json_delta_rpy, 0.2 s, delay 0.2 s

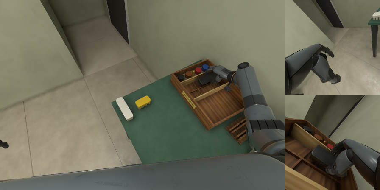R 621 -486 69, 31 11 -94, 88 34 33, 41, tips 17 17 124, 26 74 125, 6 74 125, -14 42 56. L 232 508 208, 0 1 -100, -100 -8 0, 46, tips 16 -4 123, 27 -88 125, 6 -44 75, -13 -40 66. Base. Head -6 58. Camera 119 -7 743, 52 -5 -85, -10 -100 0

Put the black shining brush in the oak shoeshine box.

{"right": {"grip": 0.27}}
